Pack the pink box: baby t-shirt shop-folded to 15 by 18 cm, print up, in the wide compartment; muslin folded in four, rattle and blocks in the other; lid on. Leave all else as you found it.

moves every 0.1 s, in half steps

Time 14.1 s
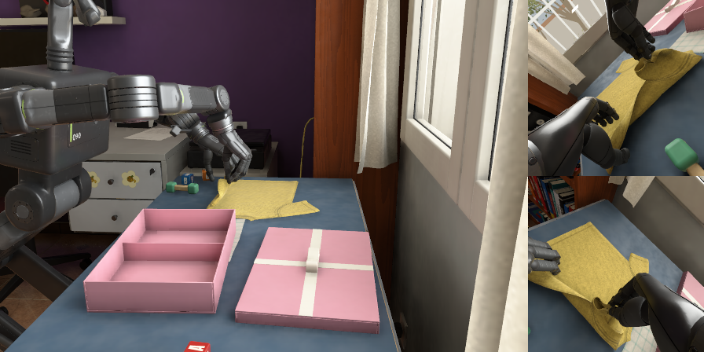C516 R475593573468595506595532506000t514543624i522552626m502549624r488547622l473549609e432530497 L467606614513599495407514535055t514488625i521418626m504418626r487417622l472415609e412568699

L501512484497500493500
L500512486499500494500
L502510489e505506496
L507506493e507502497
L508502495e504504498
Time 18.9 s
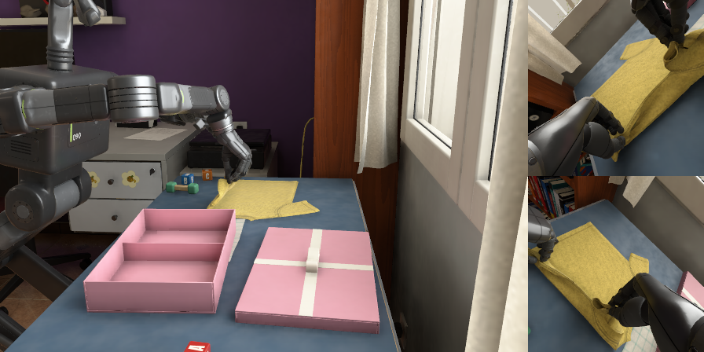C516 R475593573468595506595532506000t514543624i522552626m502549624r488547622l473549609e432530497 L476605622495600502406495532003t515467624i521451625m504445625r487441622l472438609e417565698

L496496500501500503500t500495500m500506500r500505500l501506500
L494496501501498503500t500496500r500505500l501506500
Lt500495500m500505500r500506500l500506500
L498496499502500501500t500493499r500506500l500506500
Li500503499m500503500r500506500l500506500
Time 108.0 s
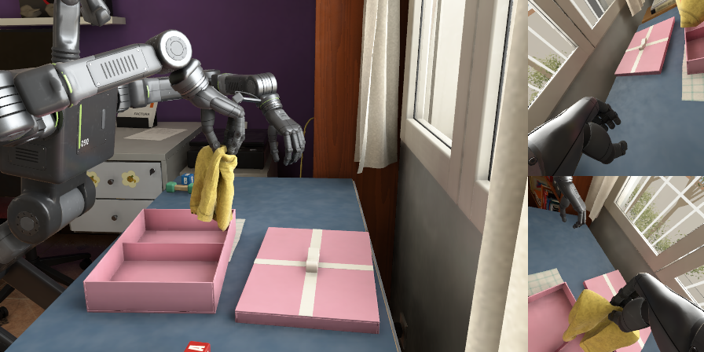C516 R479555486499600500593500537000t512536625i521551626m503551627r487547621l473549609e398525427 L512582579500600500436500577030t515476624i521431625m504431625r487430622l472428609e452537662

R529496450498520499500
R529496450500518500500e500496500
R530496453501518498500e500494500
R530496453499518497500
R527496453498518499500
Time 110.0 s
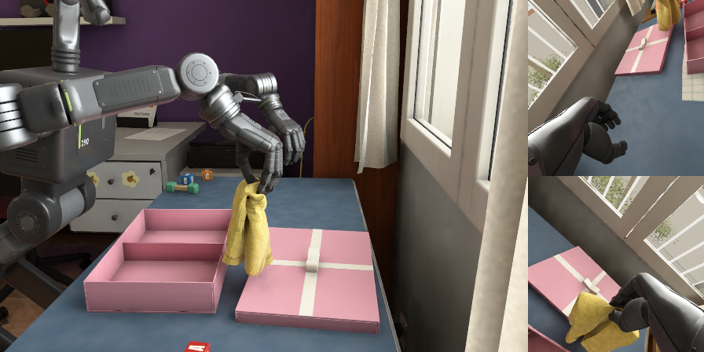C516 R496565457500600500600500501000t512536624i521550626m503551627r487547621l473549609e399528427 L512582579500600500436500577030t515476624i521431625m504431625r487430622l472428609e452537662

R461522502
R463522503502500501500
R465524504
R463524503
R463518503
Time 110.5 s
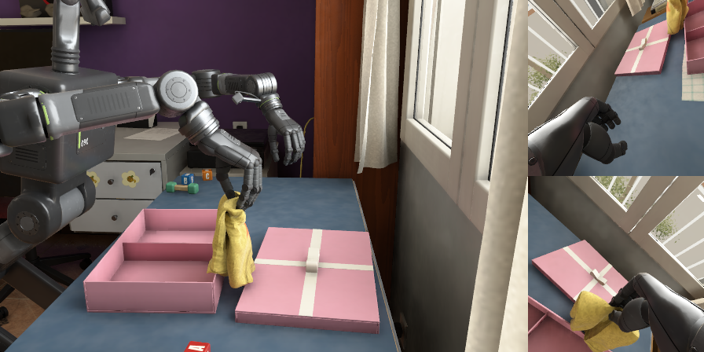C516 R487572457500600500600500501000t512536624i521550626m503551627r487547621l473549609e391532424 L512582579500600500436500577030t515476624i521431625m504431625r487430622l472428609e452537662

R465512504
R467510503e474500493
R468512501
R467512503
R470510502
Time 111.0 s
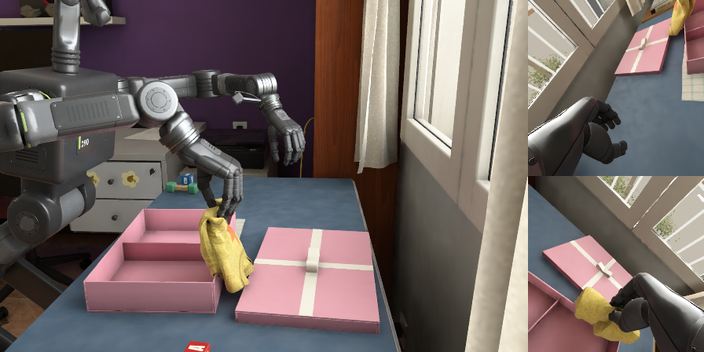C516 R478576457500600500600500501000t512536624i521550626m503551627r487547621l473549609e383533422 L512582578500600500436500577030t515476624i521431625m504431625r487430622l472428609e452537662

R480506502
R492500502
hold
hold
hold
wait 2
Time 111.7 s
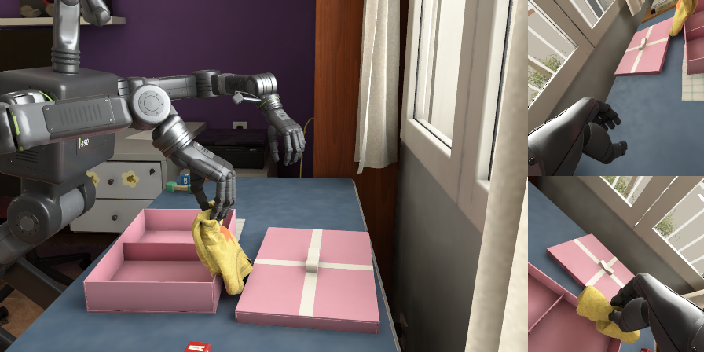C516 R476577457500600500600500501000t512536624i521550626m503551627r487547621l473549609e381534421 L512582578500600500436500577030t515476624i521431625m504431625r487430622l472428609e452537662

R499496502
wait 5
R486504500
R471510501
R466514502
R466514502
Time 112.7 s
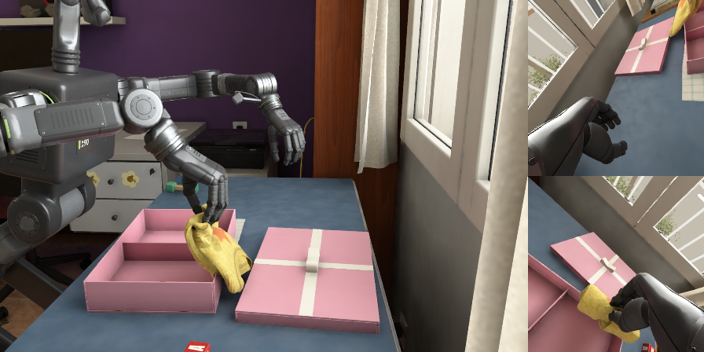C516 R472579457500600500600500501000t512536624i521550626m503551627r487547621l473549609e377535421 L512582578500600500436500577030t515476624i521431625m504431625r487430622l472428609e452537662

R467514503
R466514502
R466516502499500497500
R466518502
R467518503500500496500
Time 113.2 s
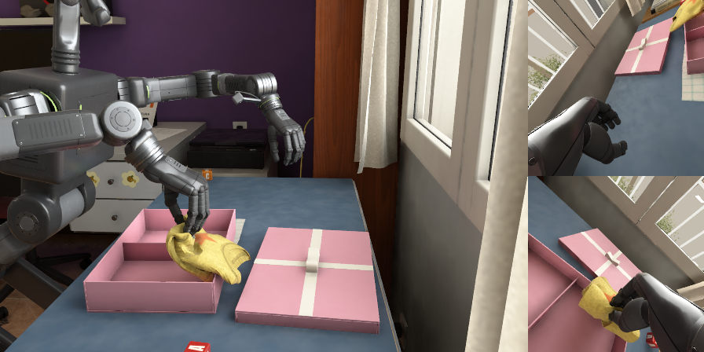C516 R463584458501600500600499501000t512536624i521550626m503551627r487547621l473549609e368538420 L512582578500600500436500577030t515476624i521431625m504431625r487430622l472428609e452537662

R467518503500500496500
R466520502500500496500
R467520503500500496500
R467520503500500496500
R470522502500500496500
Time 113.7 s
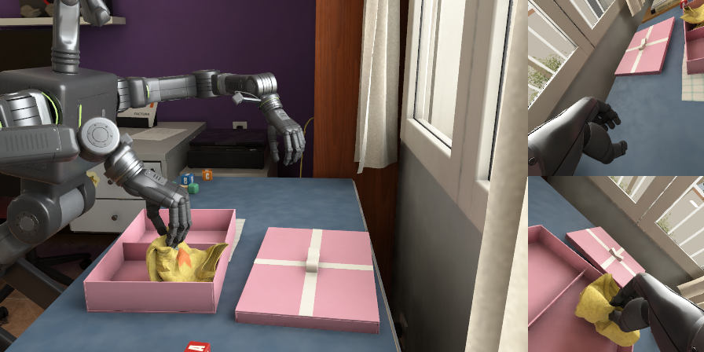C516 R455590458506600500600494501000t512536624i521550626m503551627r487547621l473549609e358540421 L512582578500600500436500577030t515476624i521431625m504431625r487430622l472428609e452537662

R470520502499500494500
R470520502499500494500
R470520502
R470520502500500496500
R473520502
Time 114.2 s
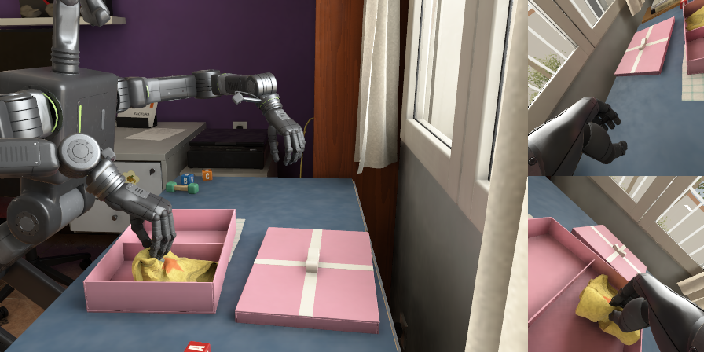C516 R448596458510599500599490501000t512536624i521550626m503552627r487547621l473549609e348541423 L512582578500600500436500577030t515476624i521431625m504431625r487430622l472428609e452537662

R476518501500500496500
R477516502
R476516504499502497500
R476516501499502497500
R477514502499500497500e471508508
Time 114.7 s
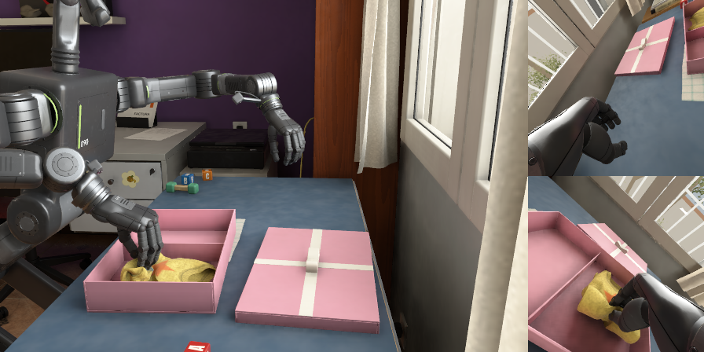C516 R442601459513599500599487500000t512536624i521550626m503552627r487547621l473549609e341542425 L512582578500600500436500577030t515476624i521431625m504431625r487430622l472428609e452537662

R485508502
hold
hold
hold
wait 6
R499498502501500498500
